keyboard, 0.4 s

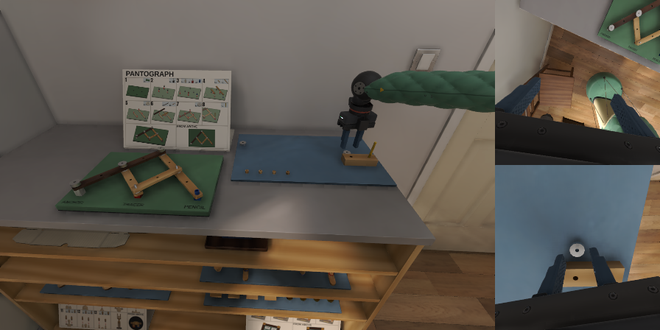R 370 412 731, 0 100 0, 99 0 15, 38. L -592 -19 336, 0 100 0, 99 0 11, 110. Base. Head -6 34. Camera 466, 0 57 82, 100 0 0

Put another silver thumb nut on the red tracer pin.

R> a1 f12
